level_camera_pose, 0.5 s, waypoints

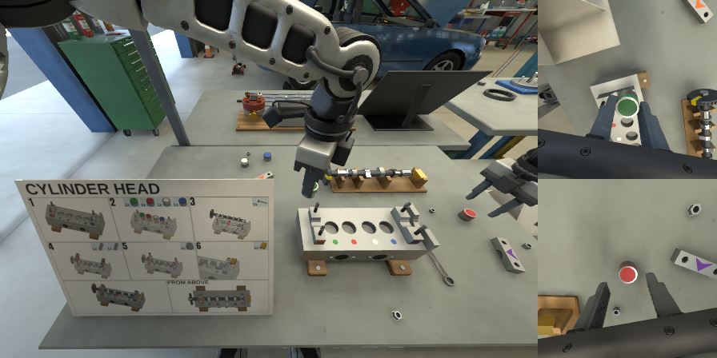R 593 410 287, 0 100 0, 26 0 -97, 50. L 85 270 239, -1 100 0, 48 0 88, 30. Base. Head 0 47. Camera 478, 0 73 68, 100 0 0
R648603322500600500526500403050 L521567310499600500548500588030 B500500500 E500500

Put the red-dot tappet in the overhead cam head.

L537583302500600500525500597020
